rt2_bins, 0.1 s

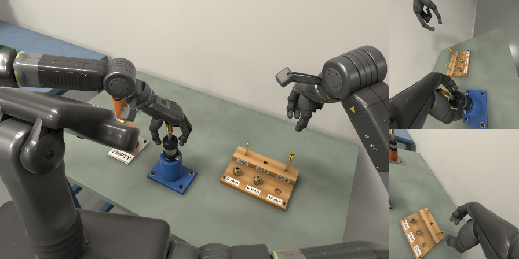R 430 -386 273, 0 1 -100, 100 9 0, 32, tips 15 23 124, 24 70 125, 6 70 126, -10 40 66, -22 39 59. L 429 -77 161, -1 1 -100, -25 97 1, 47, tips 15 -16 125, 24 -77 126, 6 -78 125, -10 -40 65, -22 -39 59. Camera -98 -203 710, 72 8 -69, 13 -99 2

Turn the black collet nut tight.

0 128 128 128 128 128 128 170 128 128 128 128 128 128 128 128 128 128 128 128 128 128 128 128 128 127 128 128 162 131 128 128 128 128 128 128 128 128 128 128 128 128 128 128 128
